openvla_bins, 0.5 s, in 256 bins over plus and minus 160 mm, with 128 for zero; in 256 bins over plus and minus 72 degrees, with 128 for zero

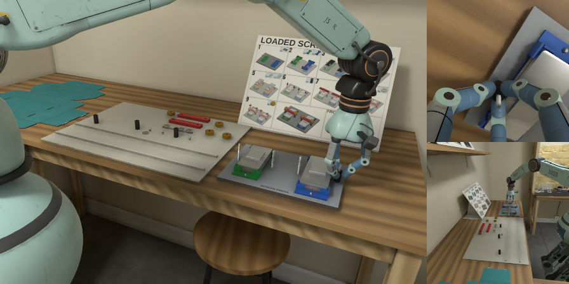R 283 65 774, -2 90 44, -91 -20 37, 9, tips 0 -12 146, 10 6 146, -11 7 146. Base. Camera 424, 3 -90 -42

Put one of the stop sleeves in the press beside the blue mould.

128 128 128 128 128 128 30 128 120 131 137 132 132 119 133 132 128 128 128
